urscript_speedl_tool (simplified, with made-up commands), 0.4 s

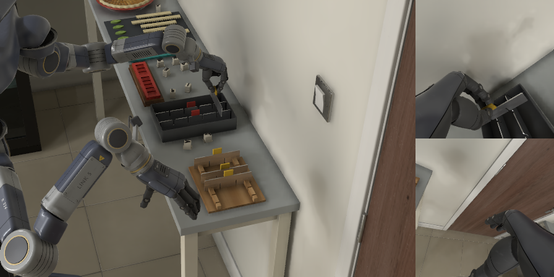R -73 1104 1154, 0 100 0, 99 0 -10, 96, tips 15 -12 123, 21 106 124, 4 106 125, -13 107 122, -28 104 102. L 42 1227 1818, 7 99 8, -95 9 -31, 0, tips 15 -39 124, 23 -53 125, 7 -54 125, -9 -40 59, -20 -37 57. Base. Camera 1350, 1 62 79, 100 -1 0

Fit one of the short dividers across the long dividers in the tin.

right: speedl(in_tool([0.000, 0.000, 0.000, 0.00, 0.00, 0.00]), a=5)
right: rq_move(0)
right: set_thumb([0.000, 0.000, 0.000])
right: set_index([0.000, 0.000, 0.000])
right: set_middle([0.000, 0.000, 0.000])
right: set_ring([0.000, 0.000, 0.000])
right: set_little([0.000, 0.000, 0.000])
left: speedl(in_tool([0.008, 0.001, 0.040, 0.00, -0.03, 0.00]), a=5)
left: rq_move(255)
left: set_thumb([0.000, 0.000, 0.000])
left: set_index([0.000, 0.000, 0.000])
left: set_middle([0.000, 0.000, 0.000])
left: set_ring([0.000, 0.000, 0.000])
left: set_little([0.000, 0.000, 0.000])
set_base([0.000, 0.000, 0.000])
